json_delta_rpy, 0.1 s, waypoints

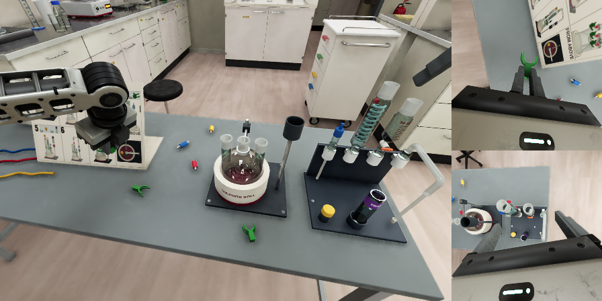R 517 -335 380, 49 8 -87, 20 -98 1, 110. L 460 354 184, 18 44 -88, 92 -38 0, 12. Base. Head 8 42. Camera 123 11 517, 73 10 -67, 14 -99 0

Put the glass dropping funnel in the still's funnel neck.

{"right": {"position": {"x": -2.3, "y": -5.2, "z": -1.1}, "rotation": {"roll": 1.2, "pitch": 0.1, "yaw": -0.8}, "grip": 0.64}, "left": {"position": {"x": -1.0, "y": 0.4, "z": 0.2}, "grip": 0.00}, "base": {"forward": -0.2, "left": -0.1, "turn_left": 0.0}, "head": {"pan": -1.0, "tilt": -0.4}}
